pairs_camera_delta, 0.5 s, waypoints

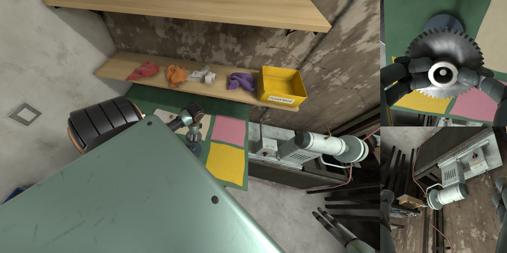R 491 345 404, 42 12 90, -66 -64 40, 126, tips 0 -75 146, 12 74 147, -12 74 147. L 21 58 780, 0 54 84, 7 -84 54, 28, tips 0 24 130, 12 -21 131, -12 -21 131. Base. Head 49 57. Camera 1689, 0 -54 -84

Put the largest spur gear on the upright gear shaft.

R: position x=+0 y=+0 z=+0 thumb thumb_x=+0 thumb_y=+0 thumb_z=+0 index index_x=+0 index_y=+0 index_z=+0 middle middle_x=+0 middle_y=+0 middle_z=+0 | L: position x=+0 y=+10 z=+16 rotation rx=+0.0 ry=-0.5 rz=+0.3 grip=-14 thumb thumb_x=+0 thumb_y=-14 thumb_z=-8 index index_x=+0 index_y=+11 index_z=-6 middle middle_x=+0 middle_y=+14 middle_z=-8 | base forward=+0 left=+0 turn_left=+0.0 | head pan=-0.1 tilt=+0.0
